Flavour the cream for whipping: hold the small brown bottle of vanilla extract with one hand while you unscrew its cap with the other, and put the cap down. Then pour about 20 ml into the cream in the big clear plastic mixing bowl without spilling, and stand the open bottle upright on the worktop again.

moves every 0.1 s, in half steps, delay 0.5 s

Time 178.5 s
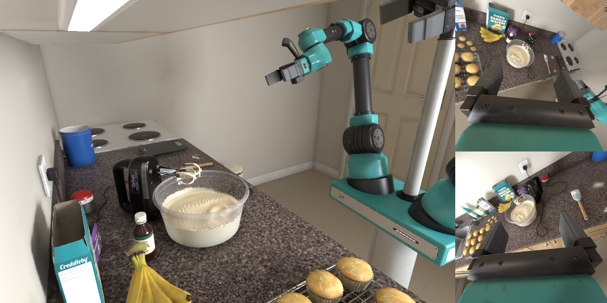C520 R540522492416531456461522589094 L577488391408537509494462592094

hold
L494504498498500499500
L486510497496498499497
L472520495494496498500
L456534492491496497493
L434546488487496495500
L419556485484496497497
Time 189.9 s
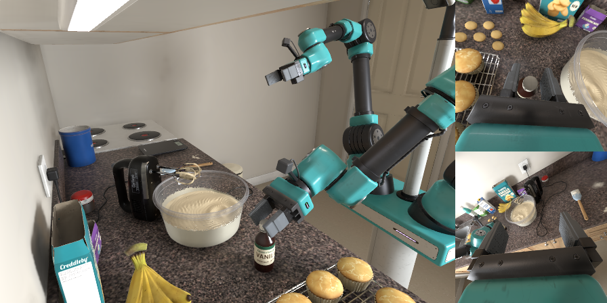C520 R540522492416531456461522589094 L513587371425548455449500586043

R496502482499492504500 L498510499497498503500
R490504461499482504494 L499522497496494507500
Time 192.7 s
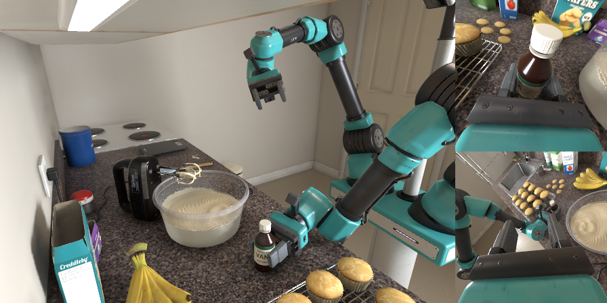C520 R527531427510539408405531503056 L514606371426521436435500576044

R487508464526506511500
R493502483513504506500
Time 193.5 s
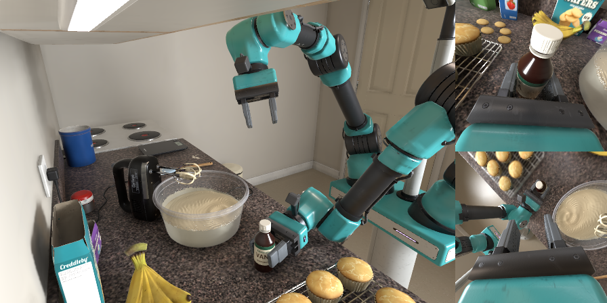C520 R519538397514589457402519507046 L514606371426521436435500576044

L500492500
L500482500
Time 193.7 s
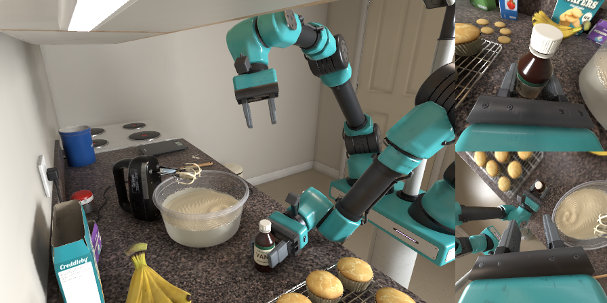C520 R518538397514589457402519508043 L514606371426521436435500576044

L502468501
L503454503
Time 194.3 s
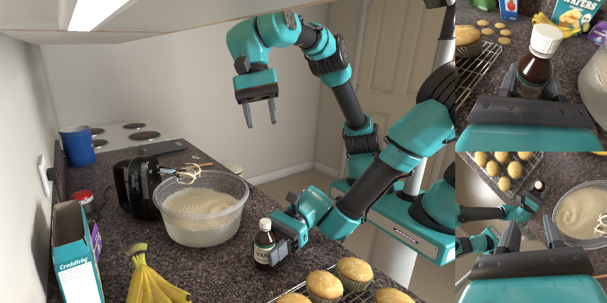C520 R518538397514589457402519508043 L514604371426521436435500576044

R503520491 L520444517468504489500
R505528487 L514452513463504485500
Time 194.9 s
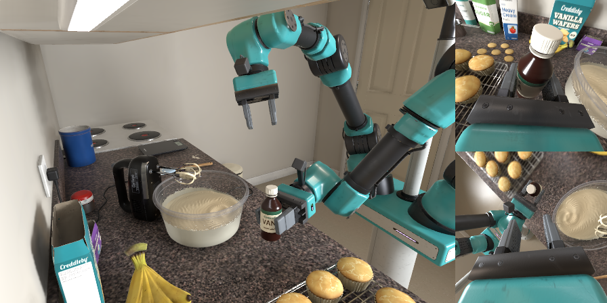C520 R518539396514589457402519508043 L518585374425515435436509576044

R504522489
R503514492
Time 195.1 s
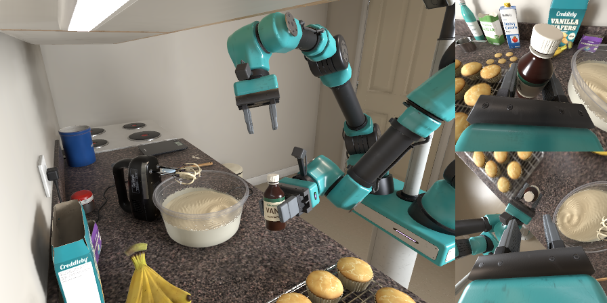C520 R519542395514589457402519508043 L520580376425510435438523575044

R501506496
hold
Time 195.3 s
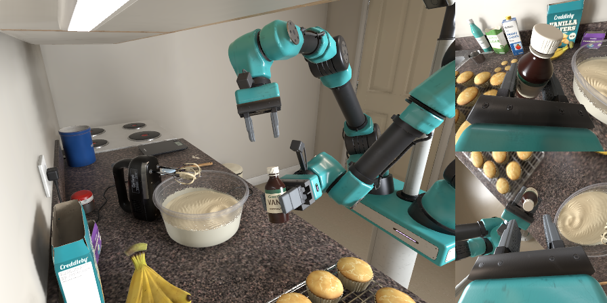C520 R519546392514589457402519508043 L521576377424506435441536572044

hold
hold
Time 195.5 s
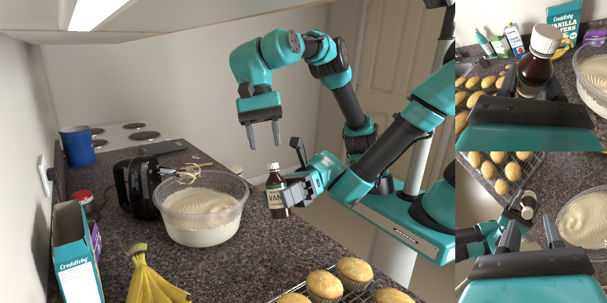C520 R520550391514589457402519508043 L522575378424504435442541570044

R501504498
R503508497
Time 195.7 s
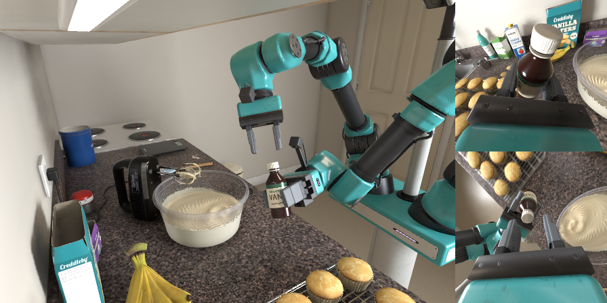C520 R520552390514589457402519508043 L522574378425503435442542569044

R506516494
R510522491
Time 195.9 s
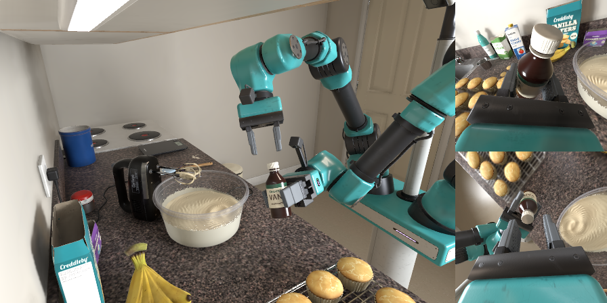C520 R520552390514589457402519508043 L522574378425503435442542570044

R510526489
R510522489
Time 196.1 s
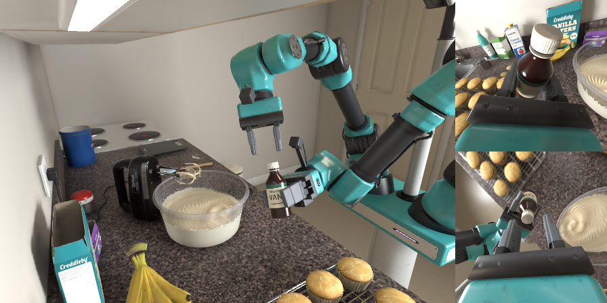C520 R520552390514589457402519508043 L522574378425503435442542570044

R507516492
R504512493500500500460
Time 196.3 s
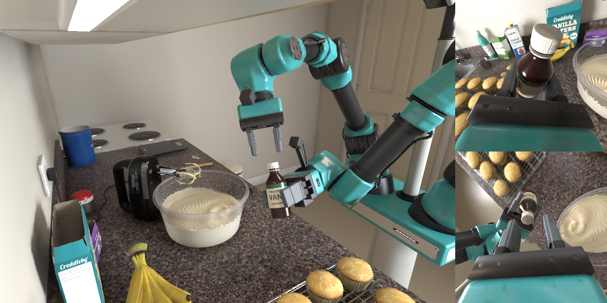C520 R521553389514589457402519508043 L521574377425503435442542570044

R503506497500500500460
R503502499500500500461
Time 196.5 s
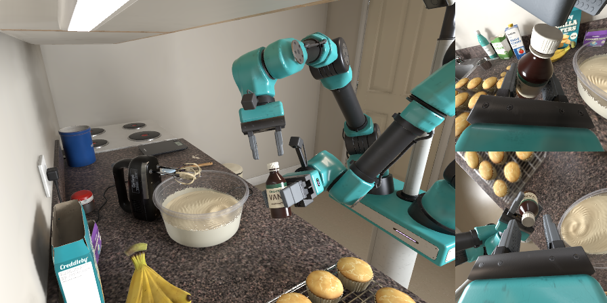C520 R522555388514589457402519508043 L521574378425503435442542570044

hold
hold
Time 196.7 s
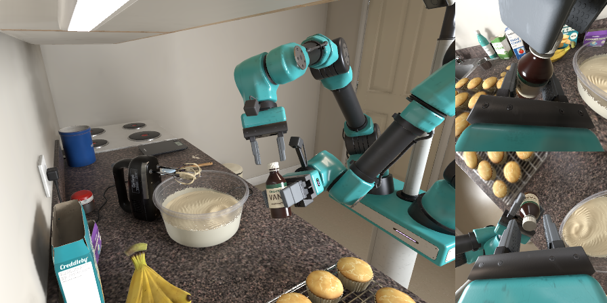C520 R523558387514589457402519508043 L521574378425503435442542570044

hold
R499500502499498502500
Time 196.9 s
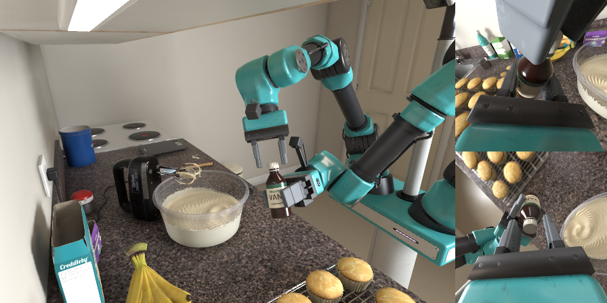C520 R523559387514589457402519508039 L521574378424503435442542570044

R499500502498490506500
R498500499496478511500
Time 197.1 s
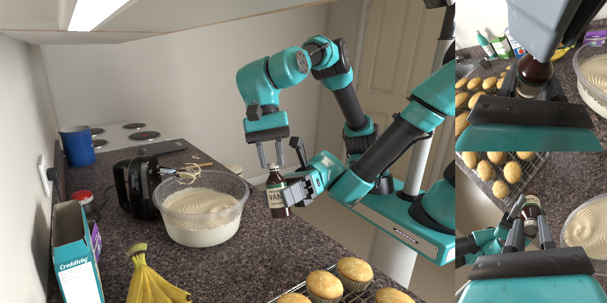C520 R523559386514589457402519508026 L522574378425503435442542570044

R498500499493456521500
R499500502491436533500
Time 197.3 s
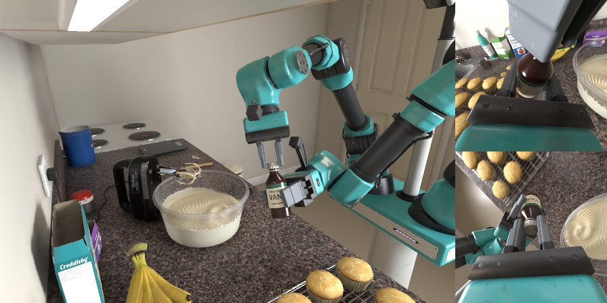C520 R524559386514589457402519508023 L521574378425503435442542570044

R499500502488418540500
R498498499486408546500
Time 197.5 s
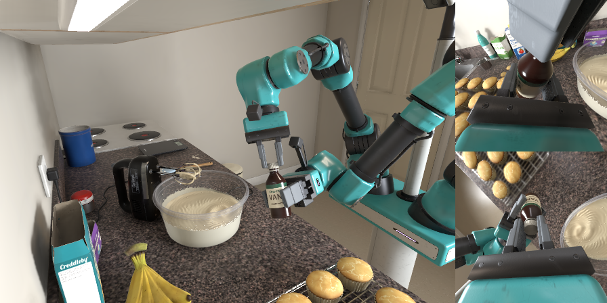C520 R524559386514589457402519508023 L521574378425503434442542569044

R498498499486404548500
R497498501486406548500
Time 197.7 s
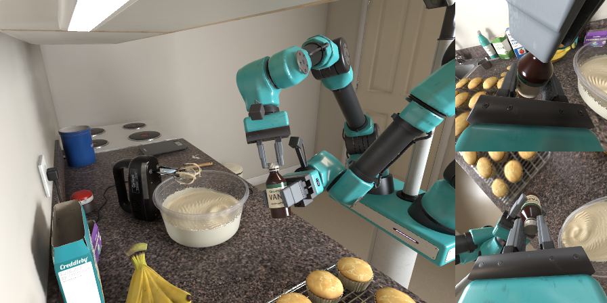C520 R523559386514589457401515500023 L521574377425503434441542569044

R497500501486406548500
R497498501484406547500
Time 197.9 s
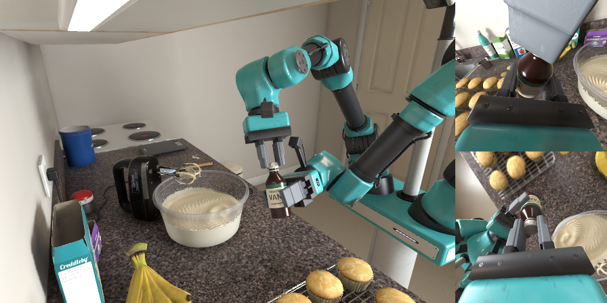C520 R523559386514589457403504478023 L521574378425503434441542569044

R498498499484406547500
R498498499485406550500
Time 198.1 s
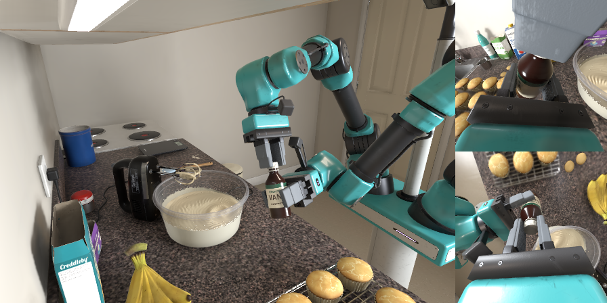C520 R524559386514589457417487446023 L521574377425504434442542569044

R498498499485404550500
R498498499484404547500
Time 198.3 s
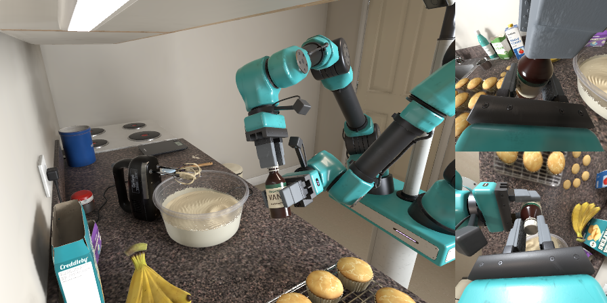C520 R524559386514589457445471422023 L521574377425503434442542569044

R496498499484404547500
R498498499483404549500
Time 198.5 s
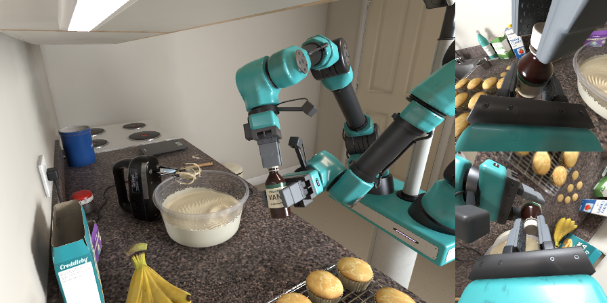C520 R524559387515589457481460410023 L521574377425503434442542569044

R498498499484406547500
R498498499484404547500
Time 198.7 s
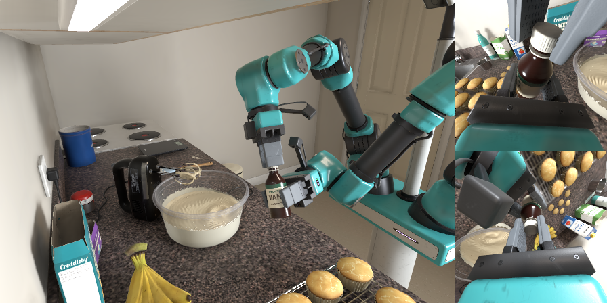C520 R524559387514589458520455413023 L521574377425503434441542569044

R499498497484404547500
R499496497484406547500
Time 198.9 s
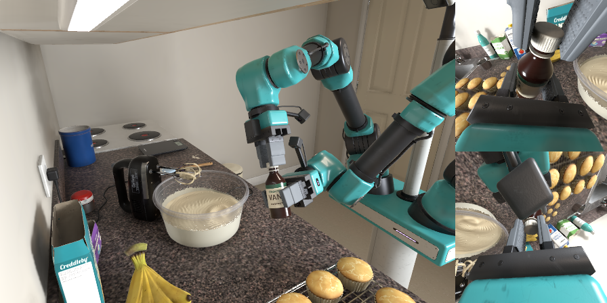C520 R524559387515589458556457429023 L521574377425504434441542569044

R499496497484406547500
R500496500484404547500
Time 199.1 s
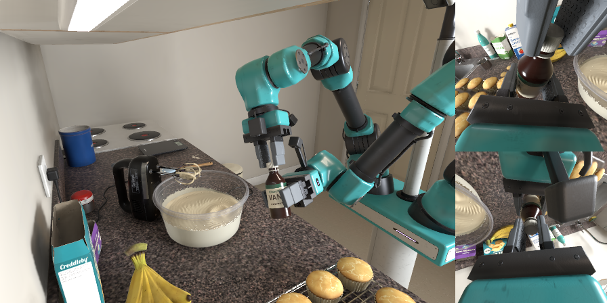C520 R523559387514589458584466457023 L521574377425504434441542569044

R500496500484404547500
R500496500484406547500
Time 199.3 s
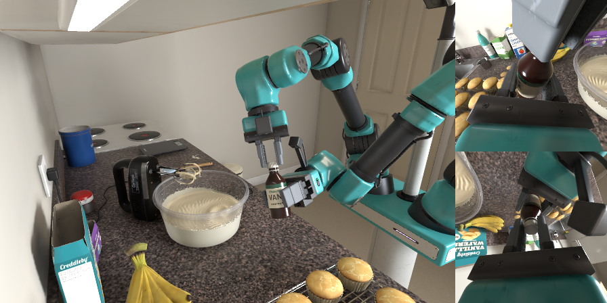C520 R523559387514589458598481492023 L521574377425504434441542569044

R500494500484404547500
R500494500485406545500
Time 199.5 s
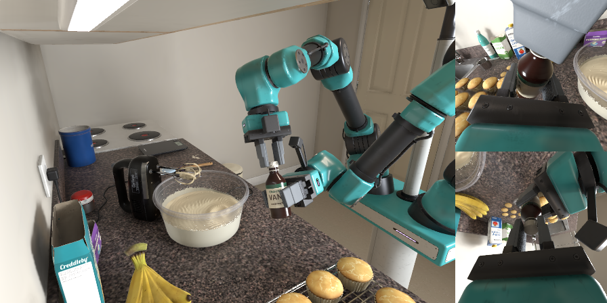C520 R523559387514590458598493519023 L521574377425504434441542569044

R500494500486414542500
R500494500486428535500
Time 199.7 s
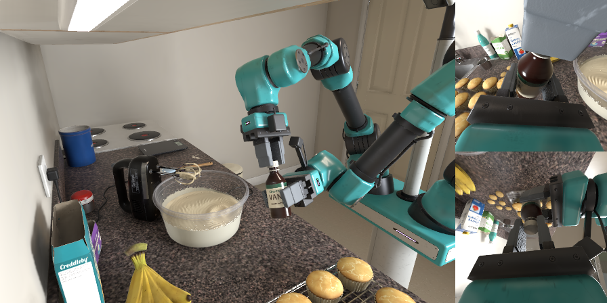C520 R523559387514590458584512553023 L521574377425503434441542569044

R500498500491448527500
R500500500495468515500
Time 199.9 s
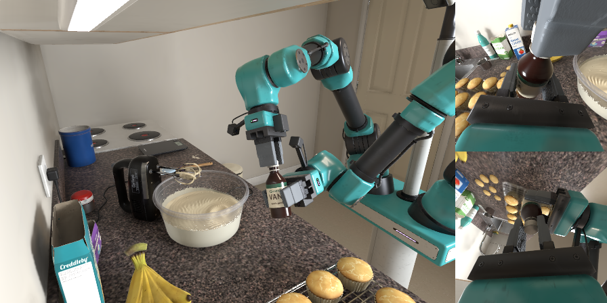C520 R523559387514590458549531582023 L521574377425503434441542569044

R500500500497484508500
hold
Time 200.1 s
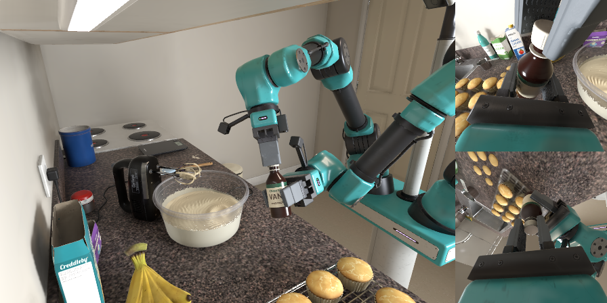C520 R523559387514590458511541591023 L522574377424503435441542569044

hold
hold
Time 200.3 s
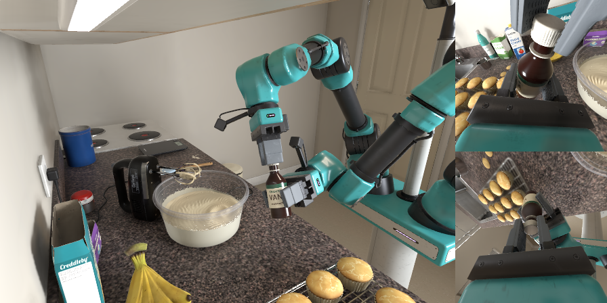C520 R523558387514589457481545587023 L522574377425504435441541570044

R499496502
R498490506
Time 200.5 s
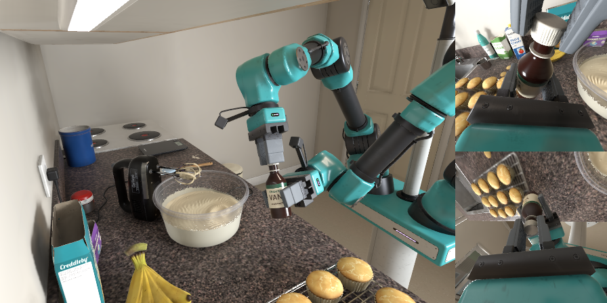C520 R523558387514589457467545583023 L522574377425504435442542570044

R496486518503500499500
R496486530504502499500
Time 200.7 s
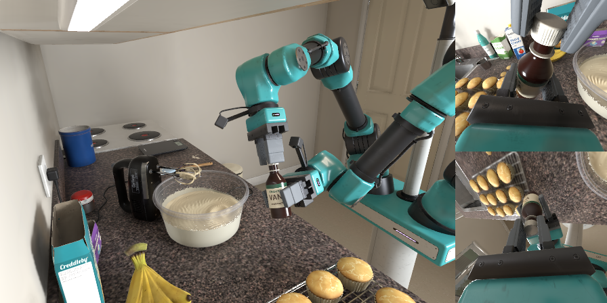C520 R523558387514589457464545582023 L522574377425504435442542570044

R495490553506506500500
R496498575509508499500
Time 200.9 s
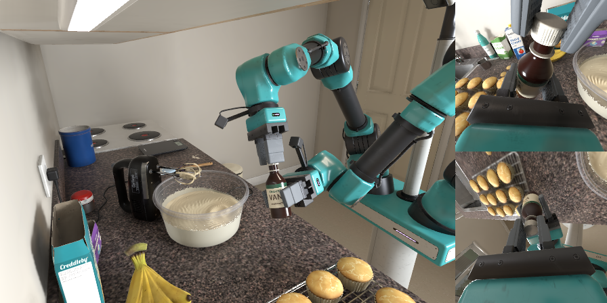C520 R523558387513589457464545582023 L522574377425503435442542570044

R495512595513512498500
R496526613518514498500
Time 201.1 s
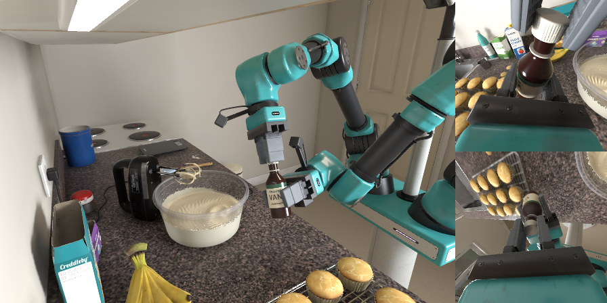C520 R523557388513589457464545582023 L522574378425503435442542570044

R491538619518516498500
R483546619517518499500
